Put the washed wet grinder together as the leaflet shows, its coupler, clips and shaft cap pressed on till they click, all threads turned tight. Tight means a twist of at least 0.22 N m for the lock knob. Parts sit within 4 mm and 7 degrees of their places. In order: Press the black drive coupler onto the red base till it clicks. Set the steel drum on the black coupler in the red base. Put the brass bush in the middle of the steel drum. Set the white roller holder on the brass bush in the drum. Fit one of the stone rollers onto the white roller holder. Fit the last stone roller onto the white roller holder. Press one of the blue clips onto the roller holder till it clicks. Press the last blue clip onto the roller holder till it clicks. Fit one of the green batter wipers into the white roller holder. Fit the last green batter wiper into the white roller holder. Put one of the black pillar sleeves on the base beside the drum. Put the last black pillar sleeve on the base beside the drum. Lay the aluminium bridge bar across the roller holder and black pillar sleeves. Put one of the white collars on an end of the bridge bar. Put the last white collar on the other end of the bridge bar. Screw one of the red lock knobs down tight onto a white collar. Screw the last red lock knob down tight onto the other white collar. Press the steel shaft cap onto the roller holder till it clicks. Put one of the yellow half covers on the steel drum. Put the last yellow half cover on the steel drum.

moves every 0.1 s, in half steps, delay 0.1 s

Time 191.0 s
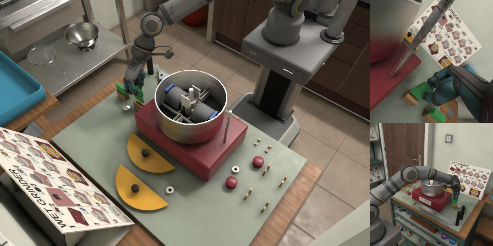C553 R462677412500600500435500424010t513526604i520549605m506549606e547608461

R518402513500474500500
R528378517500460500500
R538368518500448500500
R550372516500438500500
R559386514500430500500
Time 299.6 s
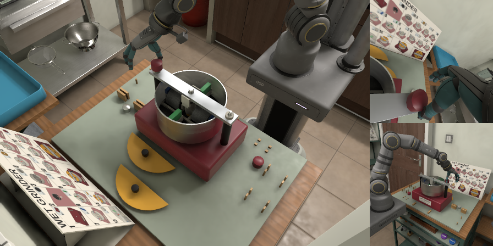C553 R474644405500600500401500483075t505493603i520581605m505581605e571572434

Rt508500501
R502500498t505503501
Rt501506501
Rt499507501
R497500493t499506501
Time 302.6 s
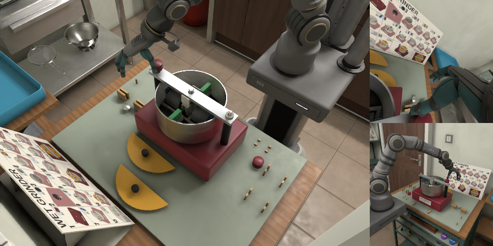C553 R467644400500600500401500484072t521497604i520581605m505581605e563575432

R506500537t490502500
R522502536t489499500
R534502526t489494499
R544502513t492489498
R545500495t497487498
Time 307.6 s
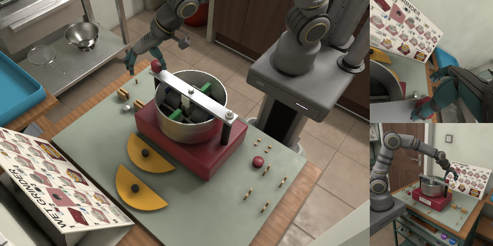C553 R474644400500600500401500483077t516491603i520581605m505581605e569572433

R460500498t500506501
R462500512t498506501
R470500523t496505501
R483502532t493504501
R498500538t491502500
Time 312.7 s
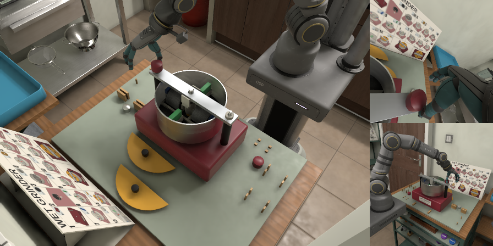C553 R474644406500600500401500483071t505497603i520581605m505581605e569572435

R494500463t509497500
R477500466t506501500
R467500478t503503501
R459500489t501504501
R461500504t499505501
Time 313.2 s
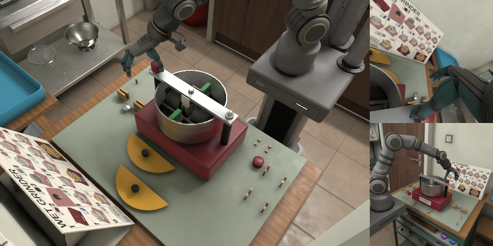C553 R472644399500600500401500483077t518491603i520581605m505581605e567573433

R465500517t497507501
R475500528t494507501
R488500537t492505501
R506500539t490502501
R522500536t489499500
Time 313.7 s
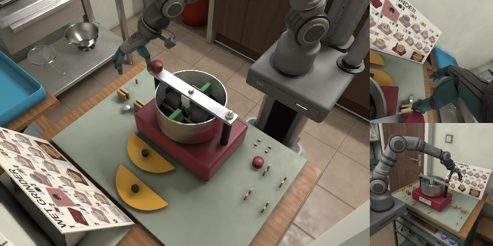C553 R466644402500600500401500484065t519503605i520581605m505581605e563575433

R536500526t490494499
R545502511t493490498
R545500495t498487498
R540500480t502487498
R528500476t506490499
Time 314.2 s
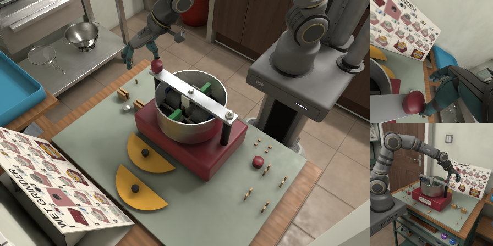C553 R473644406500600500401500483068t503500604i520581605m505581605e568573435

R515500480t509494500
Rt509498500
Rt507501500
Rt504503501
Rt500505501
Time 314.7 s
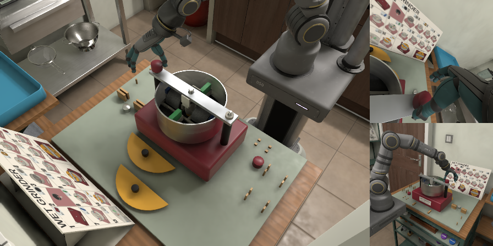C553 R475644403500600500401500483076t514493603i520581605m505581605e571572435

R500500500
R506500501t498505501
R512500502500498500500i500498500m500497500
R514500502500488500500t499502501i500492500m500491500
R512500502500476500500i500489500m500488500
R512502502500456498500i500489500m500495500
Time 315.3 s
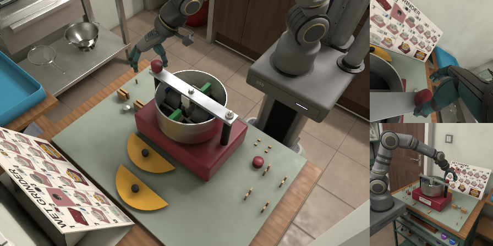C553 R477644404500600500402500480066t513497605i520576606m505575605e572571436

R512502504500438498500t500499500i500496500m500495500
R513500504500426500500t500501500i500501500m500499500
R513498504500422502500t500508501i500499500m500496500
R510498502498434502500t500501500m500498500
R506498501498450500500t500505499i500494499m500496500
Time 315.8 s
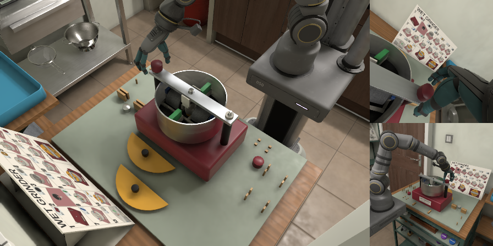C553 R480644405500600501420501441056t512500605i520570606m505569605e570572441

R502498500498470500500t500508499i500490500m500491500
R502500500500484500500t500509499i500488500m500488500
Rt500511500i500489500m500488500
Rt500512500i500494500m500495500
Rt500512500i500500499m500501500
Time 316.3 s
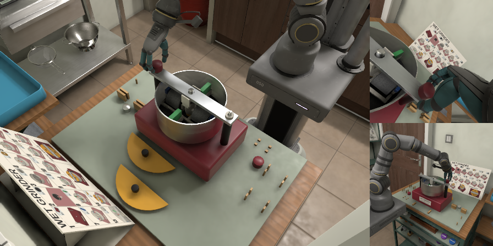C553 R481644405500600500431500427036t513509604i520558606m505558605e569572442

Rt500511500i500501500
Rt500504499i499495499m500496499
Rt501512497i498488497m500489496
Rt502521493i498483495m499484494
Rt502525492i498484495m499485494
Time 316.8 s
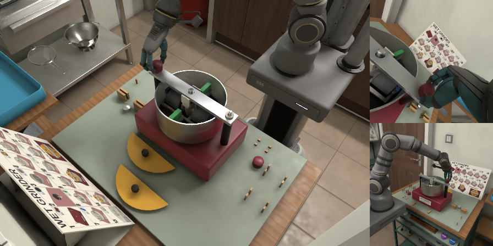C553 R481644405500600500432500427028t513517605i520557606m505557605e569572442

Rt502526492i498484495m499485494
hold
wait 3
R500500502500510500500
R500500502500520500500
R500500502500538500500
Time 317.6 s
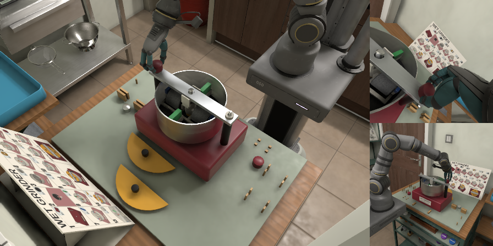C553 R481644404500600500429500430026t512517604i520555605m505556605e569572442

R502500502500554500500
R502500502500570500500
R502500502502578500500
R502500502500584500500
R502500502500586500500t507525492
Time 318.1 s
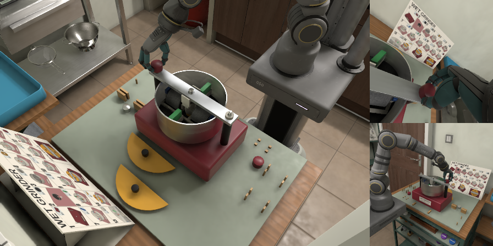C553 R481644404501600501407501462025t509518604i521555605m505557605e574571438

R502500502500588502500
R502500502502588502500
R502500502502590502500t510525492m500483493
R502498502502588502500
R502498502502584502500t513524493m499483493
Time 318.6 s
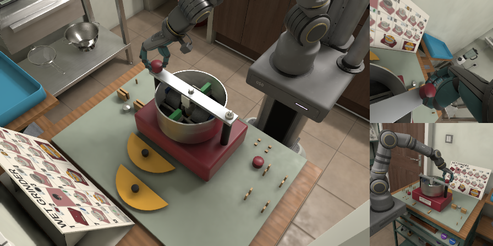C553 R481644404501600500402501521024t506519603i522554605m506557606e575571433

R502498500502576500500
R504500501502560500500t515524493e469514481
R504500501502546500500
Rt516525492i496486495
hold
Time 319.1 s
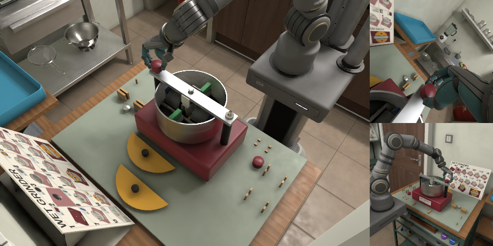C553 R480644404500600500420500560024t506519603i522554605m505557606e568574428

hold
Rt518525492i496485495
hold
hold
hold
Rt517526491i495485494m500482492
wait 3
Rt510515497i497491497m499489496
Rt501501500i500499500m500499500
Rt500499500i500501500m500501500
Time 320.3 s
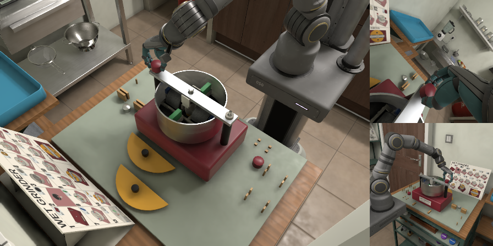C553 R481644404500600500421500561025t509518604i522554605m505558606e568574428

R504500503t500498500i500501500m500501500
Rt501498500i499502500m500501500
Rt500497500i499502500m500501500
Rt502494500i500509499m500506499
R500500500500502500500t503493500i499513499m500508499
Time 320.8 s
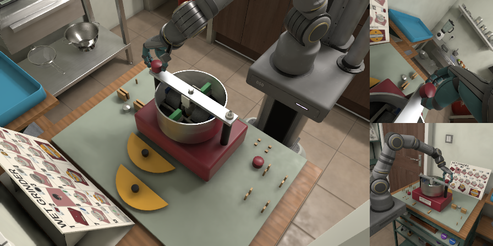C553 R481644405500600500422500563032t509515604i522559606m505561606e568574428

Rt503495500i498511499
Rt502498501i498505500
Rt501500500i498500500
Rt501501500i499498500
R500496500m500499500
R500488500
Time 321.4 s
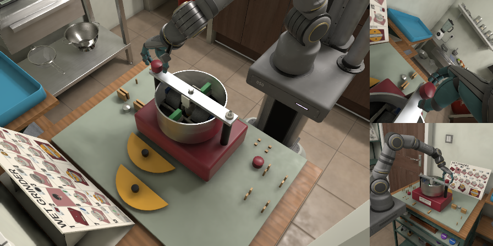C553 R481644405500600500423500563046t512510604i520569605m505569605e568574428

R500474500
R500460500
R509454495
R525460486
R550472470
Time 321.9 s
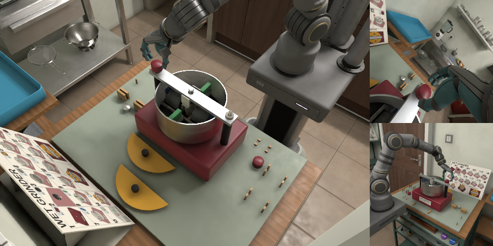C553 R481639404500600500423500563045t512511604i520568605m505568606e569573428

R578486456
R602494446500498500500
R617502442500492498500
R625508441498486498500
R628512446499480496500
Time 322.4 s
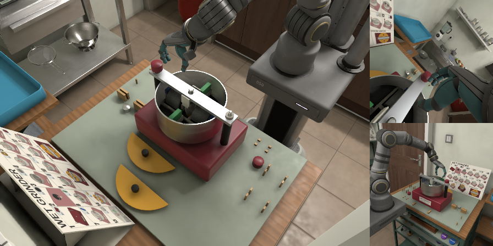C553 R499636395500600500421500561045t512511604i520568605m505568606e581570431

R632516451499472496500
R635522457499464496500
R634530463499458496500
R631542469499450494500
R621554465499444492500
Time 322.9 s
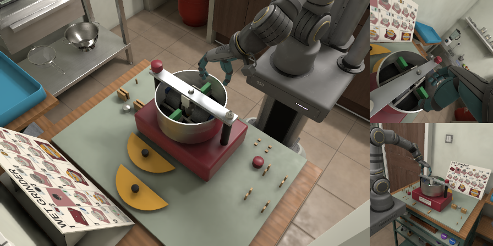C553 R526640385501600499409502542045t512511604i520568605m505568606e595568438

R610570459497438491500
R595584449499438492500
R581596440499438492500
R568604432499442492500
R556608428499446492500
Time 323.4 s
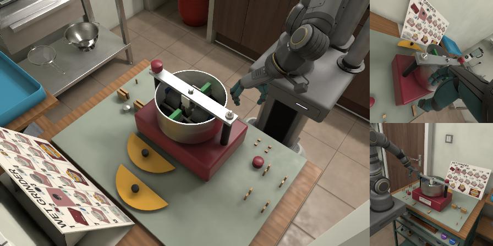C553 R547656375506600501400506501045t512511604i520568605m505568606e596568439

R548614429499454494500
R540620431499460494500
R532622438499468494500
R524620451499476496500
R516606466498484498500
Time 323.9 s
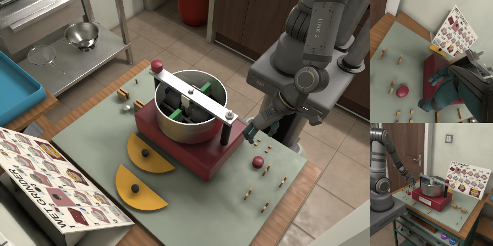C553 R556679362509599504405510472045t512511604i520568605m505568606e582572420

R507584479498490500500
R502556488
R501530496
hold
R498504500
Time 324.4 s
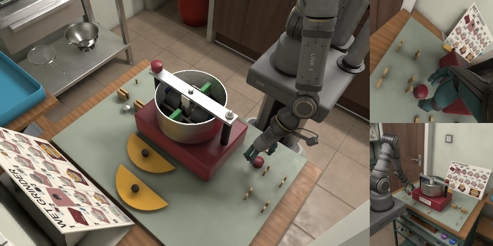C553 R558693358510599504406510466045t512511604i520568605m505568606e577577410

hold
hold
R496508497
R494518497
R494528497
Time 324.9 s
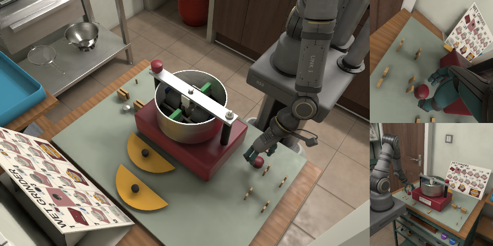C553 R558693358510599504406510466045t512511604i520568605m505568606e576578409

R496532497
R498530500
R498524500
R498514500498500498500
hold
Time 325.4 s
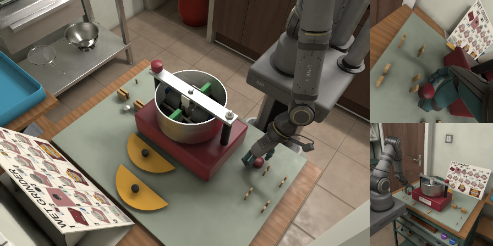C553 R558699358510599504406510467045t512511604i520568605m505568606e574581405

hold
R500500502500500500500t500503500i500497500m500497500
Rt500505500i500495500m500495500
Ri500495500
Rt500504500i500495500m500495500
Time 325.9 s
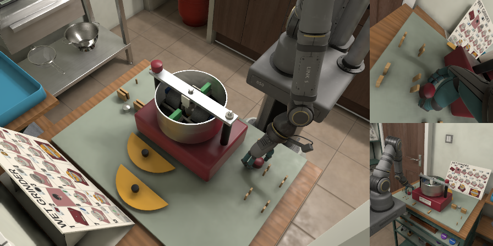C553 R558700358510599503406511466039t512514604i520565605m505565605e574581405

R498500500t500504500i500496500m500495500
Ri500496500m500495500
Rt500504500i500496500m500495500
Rt500499500i500496500m500499500
Ri500496500
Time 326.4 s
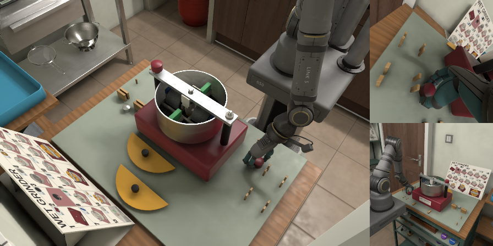C553 R557700358510599503406511466030t513517604i520559605m505559606e574581405

Rt500504500i500499500m500498499
Rt501512498i500498499m500495498
Rt501514497i500497499m500494498
hold
R498494500i499495499m500493498
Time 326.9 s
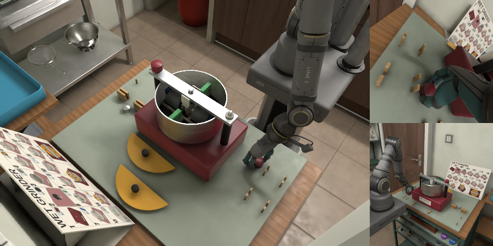C553 R558700358510599503406511466027t513519604i520558605m505559605e574581404

R498486500t501511498
R498476500i499494499
R500468502t501512498
R500464502
R500466502t501513497m499493498
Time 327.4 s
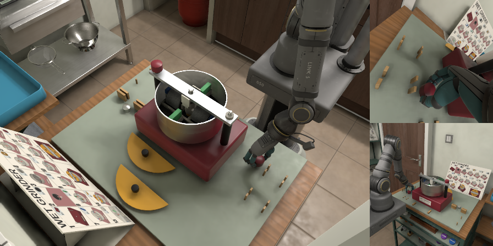C553 R557695358510599503406511466027t513518604i520558605m506558605e575579408

R500476500m499492498
Rt501514497
hold
R498498500i499494498m500492497
Rt501514497
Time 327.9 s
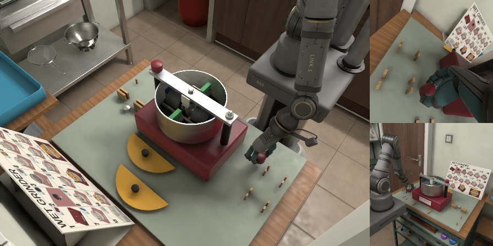C553 R558692357510599503406511466027t513519604i520558605m505558605e577577410

hold
R498490500t501515496
R498476500t501516496i499493499m500491497
R496452499
R492424499
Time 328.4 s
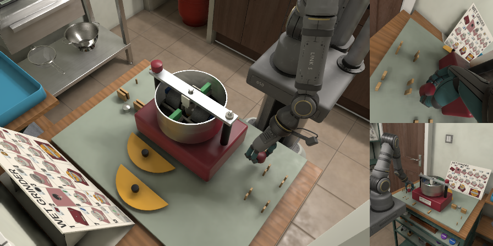C553 R557689357510599503406511466026t513519604i520557605m505558605e578576412

R485400493500498500500
R475382490500494500500
R464374486500486498500
R454372486500476498500
R445372489500464500500
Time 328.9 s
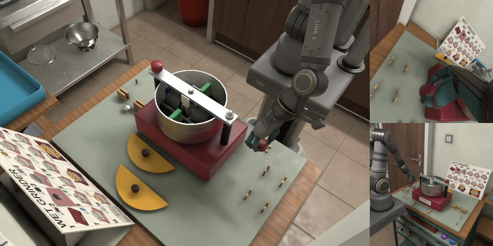C553 R553669356510599504408511463026t513519604i520557605m505558605e584570424

R442372495500452500500
R441374505500446500500
R437376516500444500500
R431394527500452500500
R422422534498462500500
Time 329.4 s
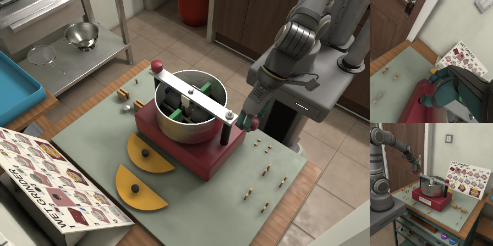C553 R540642357508599507426511433026t513519604i520557605m505558605e593568436

R427460535500474500500
R443492527500484500500
R463510518500490500500
hold
hold
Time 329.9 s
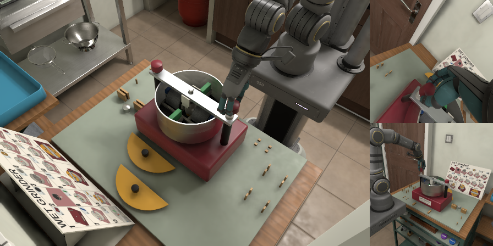C553 R530638362508599507435511425026t513519604i520557605m505558605e591568437

hold
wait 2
R500504502t500516496i499493498
R502510502
R502516502
R500518500
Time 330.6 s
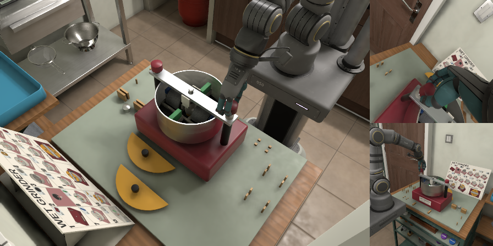C553 R529639363508599508436511424026t512519604i520557605m505558605e591568436

R500522500
R498520500500502500500
R498514500500508500500
R498508500500518500500
R498504502500534500500
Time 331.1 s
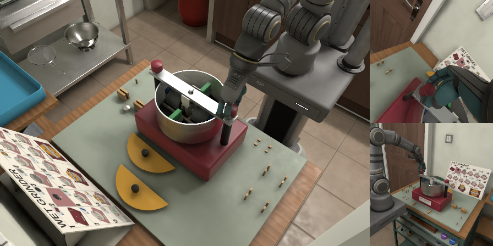C553 R530643363508599507435511425026t512518604i520557605m505558605e590568436

R498502502500548500500
R498504502500562500500
R498504502500568500500
R498502502500570500500
R498502502500564500500
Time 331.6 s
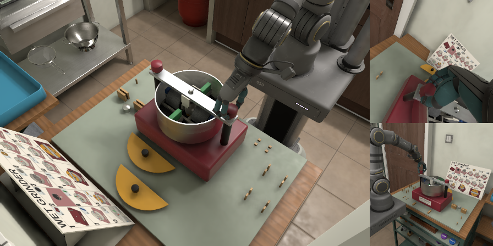C553 R530643363510599504412510454026t511518604i520557605m505558605e591568435

R498502502500552500500
R498502502500540500500
hold
hold
Rt503516496
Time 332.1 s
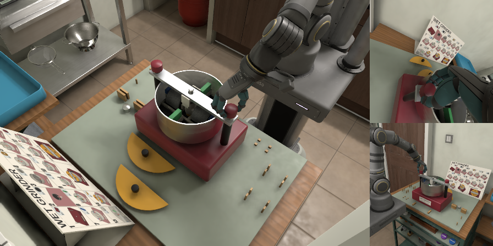C553 R530643363510599500402510481026t511518604i520557605m505558605e589568433

hold
hold
R496502499502502502500t501508499i500497500m500496499
R494502499t499500500i500499500m500499500
R492502499501500504500t500499500i500501500m500501500
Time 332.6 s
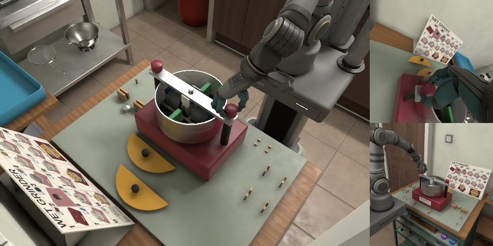C553 R530643363510600500402510483027t512518604i520557605m505558605e589568433

R490502498499500506500t500501500i500500499
R490502498499500506500t500501500i500501500
R488502498499500506500i500501500m500501500
R488502498499500506500t500498499i500508500m500507500
R486502500499500506500t501501499i500505500m500505500
